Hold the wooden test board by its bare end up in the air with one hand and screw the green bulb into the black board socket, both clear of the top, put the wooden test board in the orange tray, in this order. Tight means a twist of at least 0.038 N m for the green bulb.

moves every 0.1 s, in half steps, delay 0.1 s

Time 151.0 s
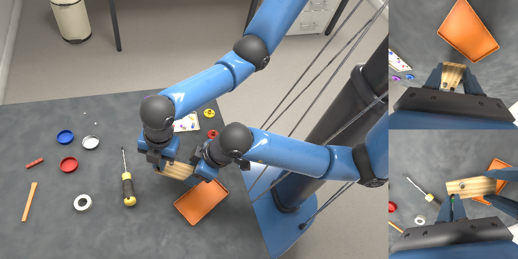C554 R491677344500600499589500454009e548621400 L513682341465593510473500404049e612636328

R502500500500608500500
R502500500500608500500
R502500500500610500500
R500498500500610500500
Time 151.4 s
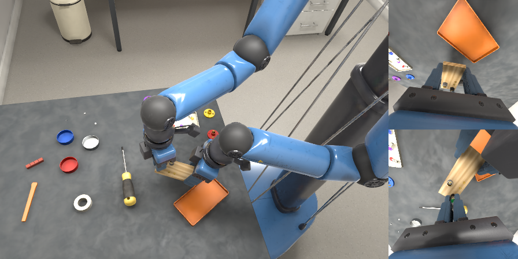C554 R491677344500600500526500404009e548621399 L513682341465593510473500404049e612636328

R500500500500608498500
R500500500500608498500
R500500500500608500500
R500500500500608500500
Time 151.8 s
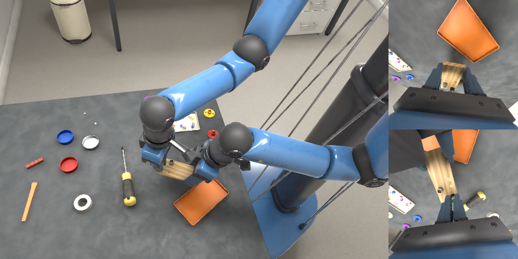C554 R491677344500600500447501415009e548621399 L513682341465593510473500404049e612636328

R502500500500608500500
R502500500500608500500
R500500500500610500500
R500500500500610500500
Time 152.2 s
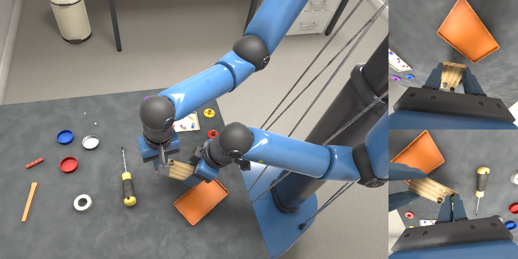C554 R491677344501600500402501482009e548621399 L513682341465593510473500404049e612636328

R500500500500608500500
R500500500500596500500
R500500500500574500500
R500500500500548500500
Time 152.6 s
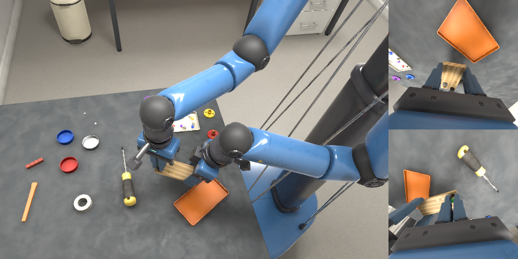C554 R491677344501600500413501550009e548621399 L513682341465593510473500404049e612636328

R500500500500522500500
hold
hold
R500498500500498500509
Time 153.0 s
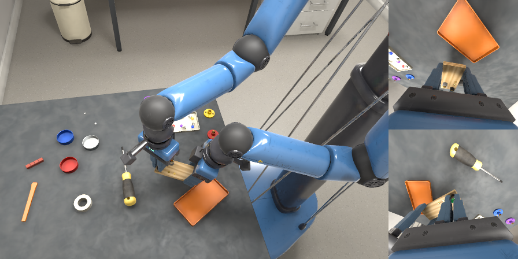C554 R491677344501600500419501558009e548621399 L513682341465593510473500404049e612636328

hold
hold
R502500500
R502500500500496502500
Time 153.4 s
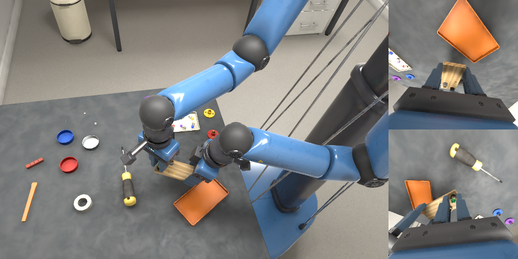C554 R491677344501600500418501558018e548621399 L513682341465593510472500404049e612636328

R500500500500478502500
R500500500500452500500
R500500500500424500500
R500500500500402500500
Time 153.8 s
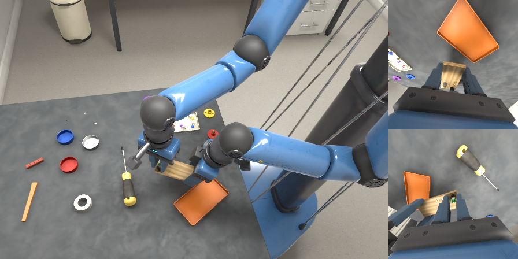C554 R491677344500600500403500526018e548621399 L513682341465593510472500404049e612636328

R500500500500394500500
R500498500500392500500
R502498502500392500500
R502500502500392500500
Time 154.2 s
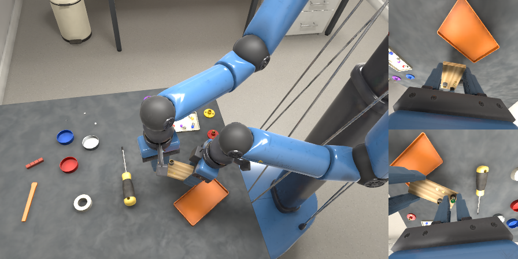C554 R491677344500600500415500448018e548621400 L513682341465593510473500404049e612636328

R500500500500390500500
R500500500500390500500
R500500500500392500500
R500500500500392500500
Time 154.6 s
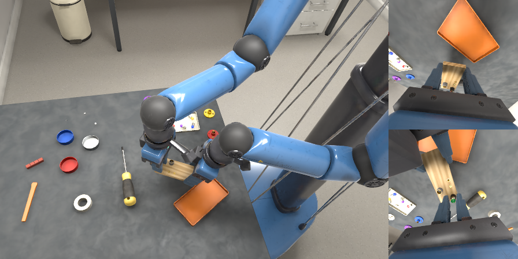C554 R491677344500600500481500402018e548621400 L513682341465593510473500404049e612636328

R500498500500392500500
R500498500500392500500
R500500500500392500500
R500500500500392500500
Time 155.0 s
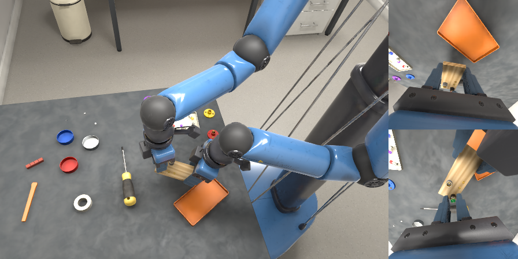C554 R491677344500600500559500419018e548621399 L513682341465593510473500404049e612636328

R502500500500390500500
R502498500500390500500
R500500500500392500500
R500500500500392500500
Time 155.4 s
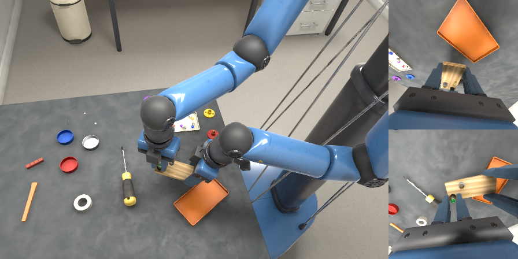C554 R491677344500600500599500489018e548621399 L513682341465593510473500404049e612636328

R500500500500392500500
R500498500498392500500
R500498500498392500500
R500500502500390500500
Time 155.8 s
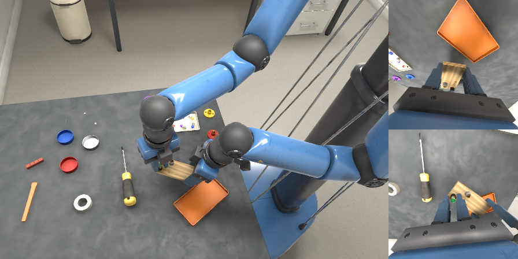C554 R491677343501600499575500566018e548621400 L513682341465593510473500404049e612636328

R500500502500390502500
R500500500500396502500
R502500500500414500500
R502498500500438500500
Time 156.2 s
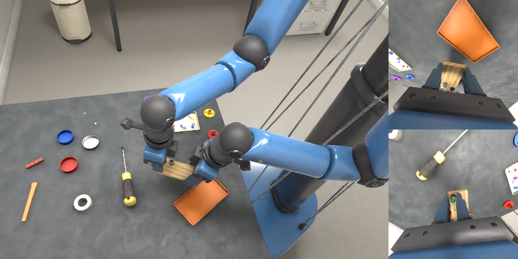C554 R491677344500600500509500600018e548621400 L513682341465593510473500404049e612636328

R500498500500466500500
R500500500
hold
hold
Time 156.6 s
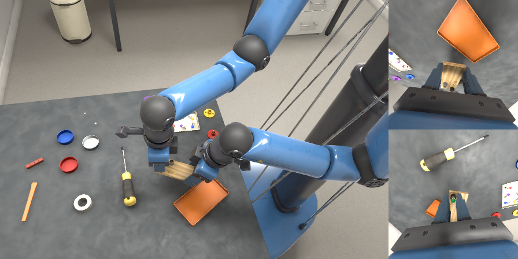C554 R491677344500600500494500600018e548621399 L513682341465593510473500404049e612636328

R500500500500502500495
hold
hold
hold
hold
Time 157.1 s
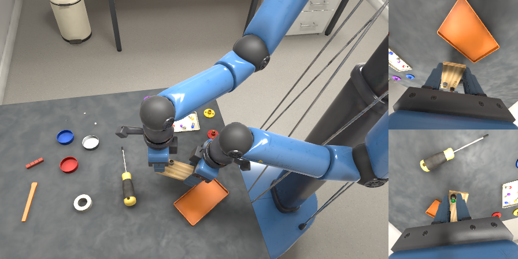C554 R491677344500600500495500600014e548621399 L513682341465593510473500404049e612636328

R500498500500500500496
hold
R502500500500500500497
hold
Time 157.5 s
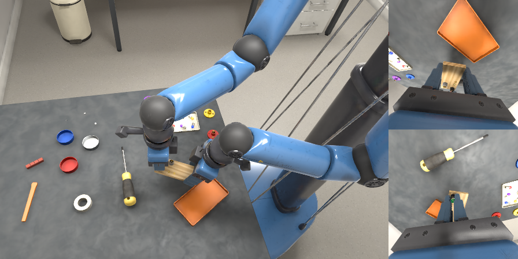C554 R491677344500600500495500600010e548621399 L513682341465593510473500404049e612636328

hold
R500498500500502500500
R500498500500522500500
R500500500500548500500
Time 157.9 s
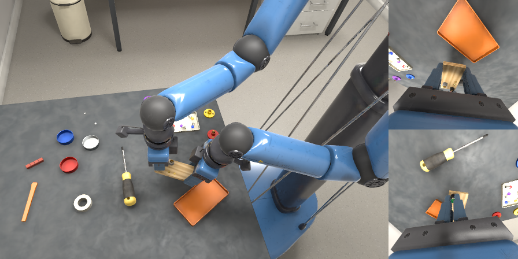C554 R491677344500600500502500600009e548621399 L513682341465593510473500404049e613636328

R500500500500576500500
R500500500500598500500
R500500500500606500500
R500500500500608500500
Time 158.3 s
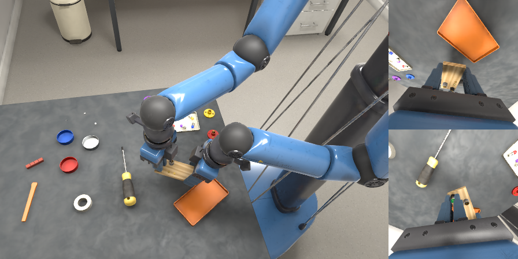C554 R491677344500600500565500576009e548621400 L513682341465593510473500404049e612636328

R500498500500608500500
R500498500500608500500
R502500500500610500500
R502500500500610500500
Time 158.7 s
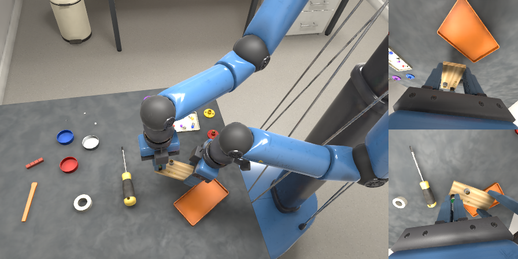C554 R491677344500600500600500504009e548621400 L513682341465593510473500404049e612636328

R500500500500608498500
R500500500500608498500
R500500500500608500500
R500498500500608500500
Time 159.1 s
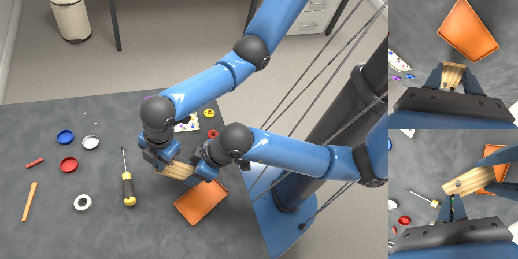C554 R491677344500600500571500429009e548621400 L513682341465593510473500404049e612636328

R500498500500608500500
R500500500500610500500
R500500500500610500500
R500500500500608500500
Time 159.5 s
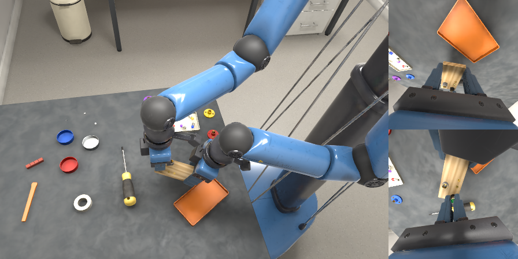C554 R491677344500600500495500400009e548621399 L513682341465593510473500404049e612636328

R500500500500608500500
R500498500500608500500
R500498500500610500500
R500500500500608500500
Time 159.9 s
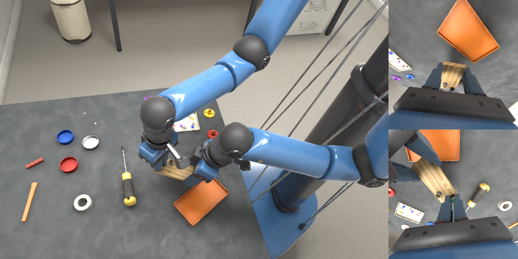C554 R491677344500600500424500435010e548621399 L513682341465593510473500404049e612636328

R500500500500608500500
R500498500500610500500
R500498500500610500500
R500500500500604500500
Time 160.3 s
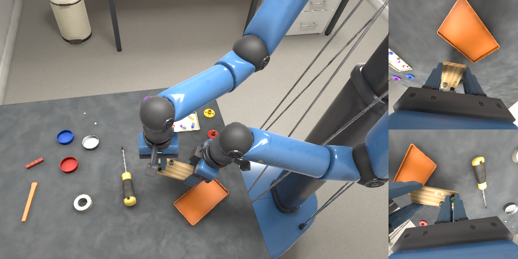C554 R491677344501600500401501512010e548620399 L513682341465593510472500404049e612636328

R500500500500584500500
R500500500500558500500
R500500500500532502500
R500500500500514502500
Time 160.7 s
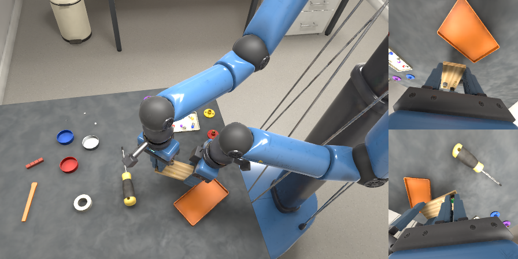C554 R491677344500600500417500556009e548621399 L513682341465593510472500404049e612636328

R502500500500506500500
hold
hold
hold
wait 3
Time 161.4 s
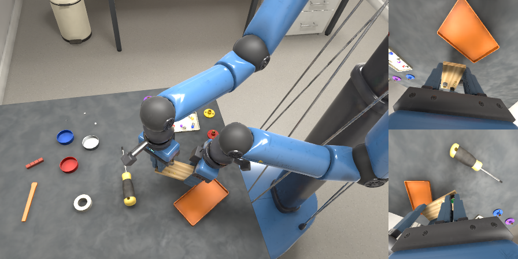C554 R491677344500600500418500558009e548621399 L513682341465593510472500404049e612636328

hold
R500498500500500500508
hold
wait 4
R500500502500478500500
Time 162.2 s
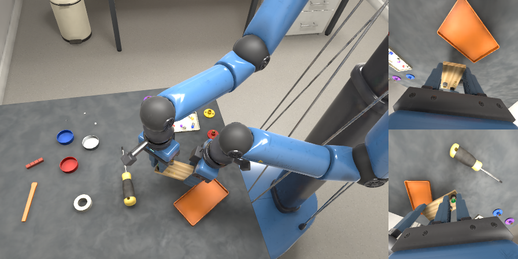C554 R491677344500600500418500558017e548621399 L513682341465593510473500404049e612636328

R500500502500450500500
R500500500500424500500
R500500500500404500500
R502500500500394500500
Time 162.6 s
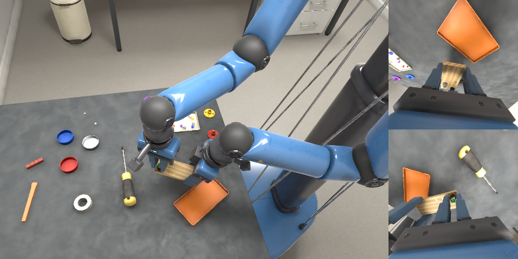C554 R491677344500600500402500517017e548621399 L513682341465593510473500404049e612636328

R502500500500392500500
R500498500500392500500
R500498500500396500500
R500500500498416500500
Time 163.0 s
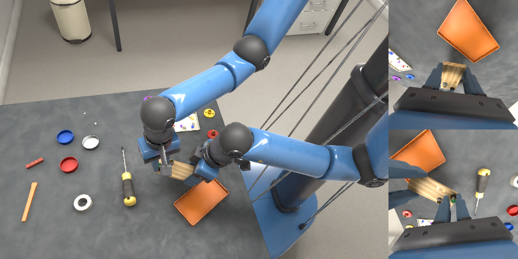C554 R491677344500600500420500440017e548621399 L513682341465593510473500404049e612636328

R500500500500440500500
R500500502500468500500
hold
R500500500500498500500
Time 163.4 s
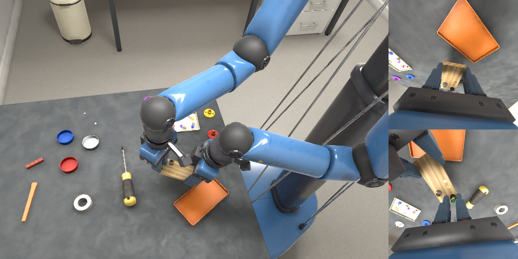C554 R491677344500600500448500415017e548621400 L513682341465593510473500404049e612636328

hold
hold
R502498500500502500494
hold
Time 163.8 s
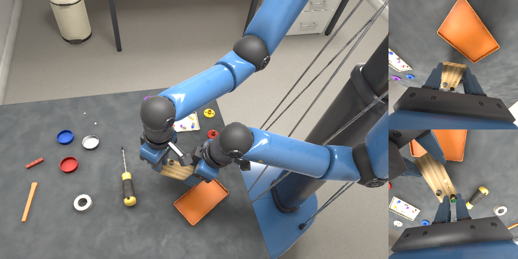C554 R491677344500600500448500414017e548621400 L513682341465593510473500404049e612636328

hold
hold
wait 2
R500500500
R500500500500500500496
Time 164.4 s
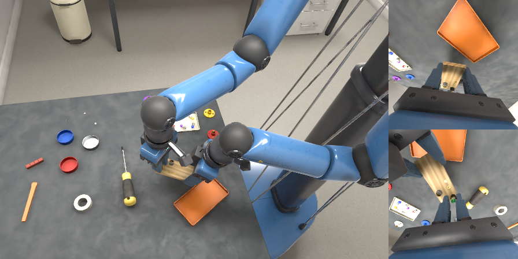C554 R491677344500600500448500415011e548621400 L513682341465593510473500404049e612636328

hold
R500500500500500500497
hold
R500500500500500500497
R500500500500502500500
R500500500500522500500
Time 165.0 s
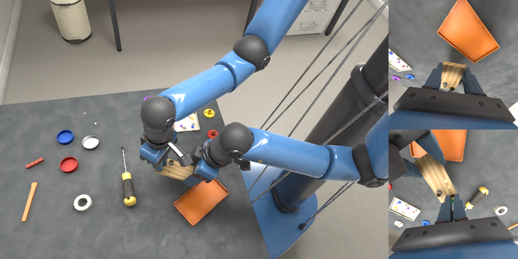C554 R491677344500600500447500415009e548621399 L513682341465593510473500404049e612636328

R500498502500548500500
R500498500500576500500
R500500500500596500500
R500500500500604500500
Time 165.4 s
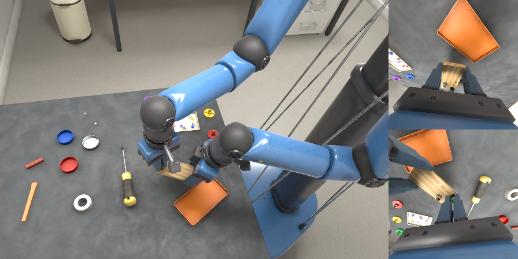C554 R491677344500600500411500454009e548621399 L513682341465593510472500404049e612636328

R500500500500608500500
R500500500500608500500
R500500500500604500500
R500498500500582500500
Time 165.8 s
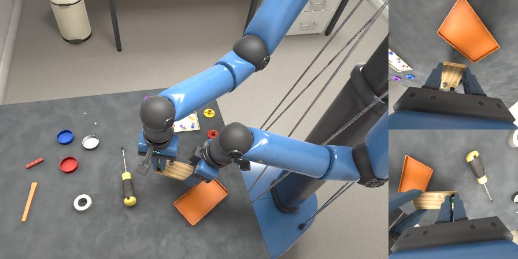C554 R491677344500600500405500531009e548621399 L513682341465593510472500404049e612636328

R500498500500556500500
R502500500500532500500
R502500500500516500500
hold
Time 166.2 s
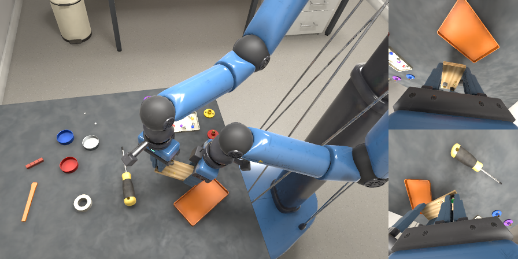C554 R491677344500600500418500557009e548621400 L513682341465593510472500404049e612636328

hold
R500500500500500500509
hold
hold
hold
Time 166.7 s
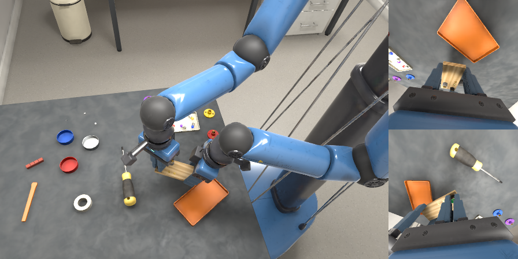C554 R491677344500600500418500558018e548621399 L513682341465593510472500404049e612636328

hold
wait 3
R500476506500500500532
R499458518
R492466550
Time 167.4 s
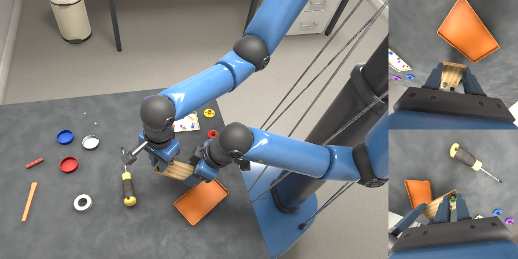C554 R491674344500600500418500558019e548621400 L513682341465593510473500404049e612636328

R487484581 L502500500
R486494597 L506502500500492500500
R484498601 L512506500500482500500
R486498595 L520508499500476500500
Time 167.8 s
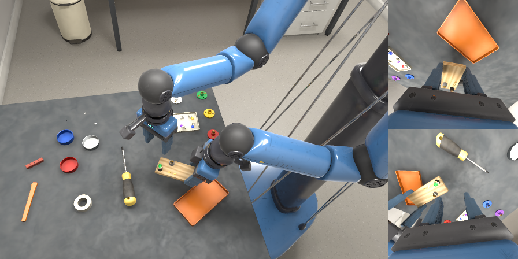C554 R488671362500600499418501558050e551627411 L514683341465593508477500403049e614636328

R487498585 L524510497500470502500
R491500564 L524512495500466502500
R494500546 L524514495500466500500
R495498524 L522514497500466500500
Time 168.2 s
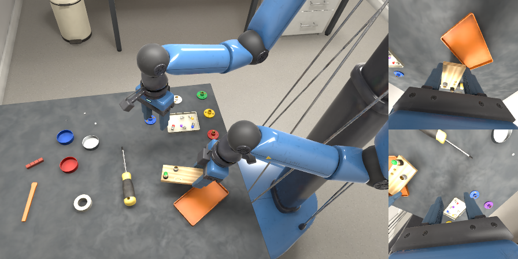C554 R486670379500600499418501558050e553629418 L519685340463593500500500400049e619635326

R498500508 L520514497500466500500
L522514495500466500500
L522512495500466500500
L520512497500466500500
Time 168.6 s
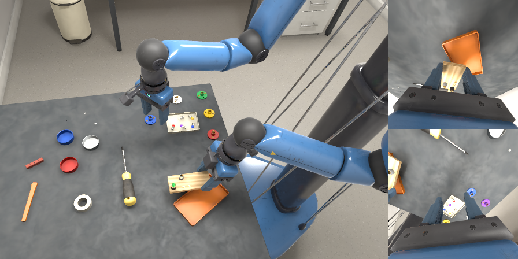C554 R485670381500600500418500558050e553630418 L524688339465593490526500403049e621635323

L518512497500466500500
L518512495500466500500
L518514495500466500500
L516512495500468500500
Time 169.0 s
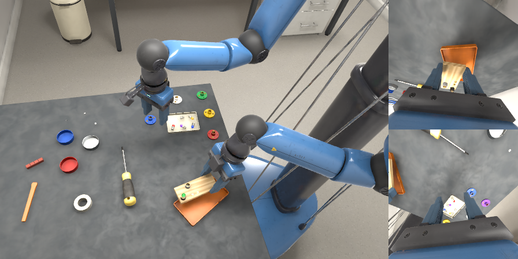C554 R485670381500600500418500558050e553629418 L528691338468593482550500414049e621635322

L514510495500472500500
L510508496500478500500
L506506498500486500500
L504502500500492500500
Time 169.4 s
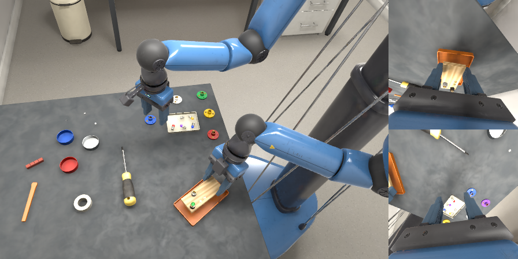C554 R485670381500600500418500558050e553629418 L530694337473593476566500425049e620635321

L502500500500496500500
hold
hold
L498510500
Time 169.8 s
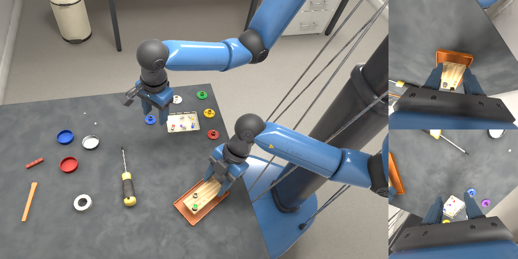C554 R485670381500600500418500558050e553629418 L530694337473593475568500427049e620635322

L498522498500498502500
L498524498
L500520500
L500514500
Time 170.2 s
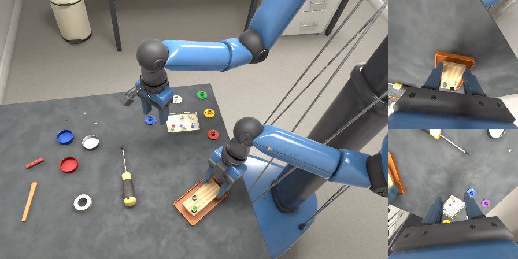C554 R485670381500600500418500558050e553629418 L530698337473593475569500428049e619635322

L500510500
hold
hold
L500500500500500500510
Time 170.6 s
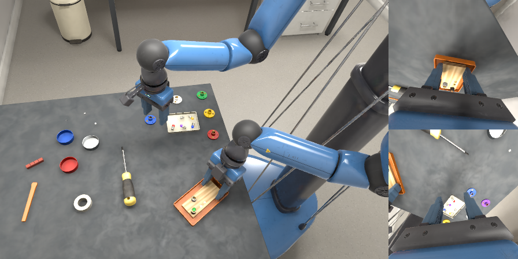C554 R485670381500600500418500558050e553629418 L530700337473593475569500427049e619635322

L500500500500500500507
hold
hold
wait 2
L500498500
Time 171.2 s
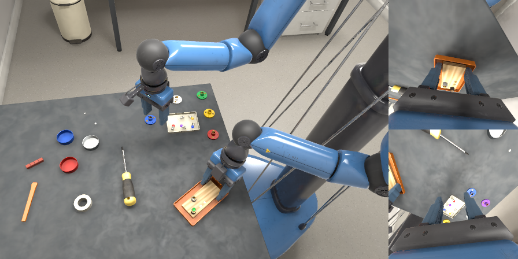C554 R485670381500600500418500558050e553629418 L530700337473593475569500427056e619635322

L502486500
L502468498
L502450494
L502440488
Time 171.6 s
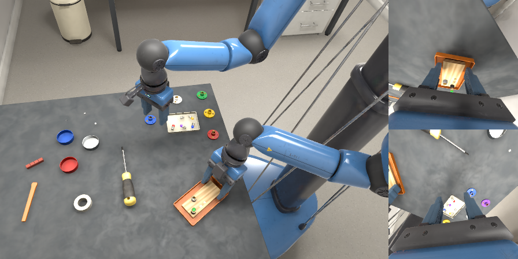C554 R485670381500600500418500558050e553629418 L530695337473593475569500427056e620635322

L503440478
L505446470
L505458472
L503472480
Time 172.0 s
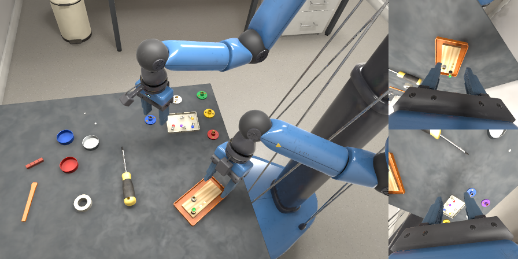C554 R485670381500600500418500558050e553629418 L531683331473593475569501427056e623634323

L502486490
hold
hold
hold
